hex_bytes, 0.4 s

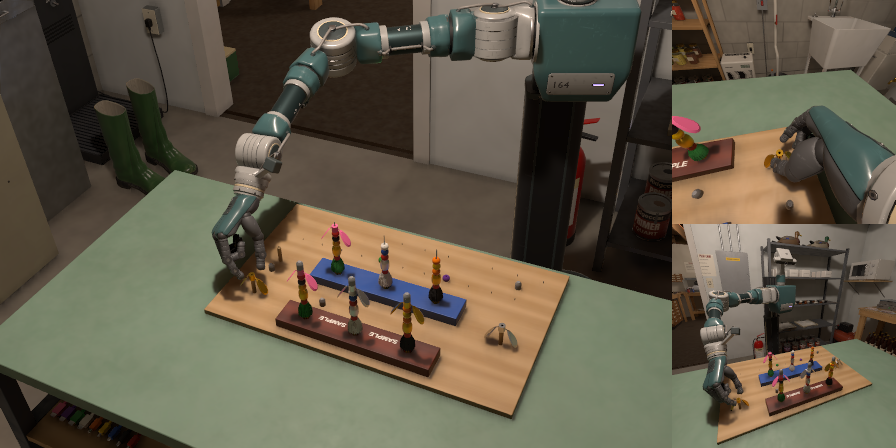R -227 982 1122, 29 84 -46, -85 0 -53, 16, tips 15 25 125, 16 68 126, 6 43 74, -10 40 66, -21 39 59. Base. Camera 1054, -4 62 78, 100 6 0

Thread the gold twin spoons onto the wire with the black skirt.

7BE806862800800800D4F800800800800800800800800800800800800800800800800800800
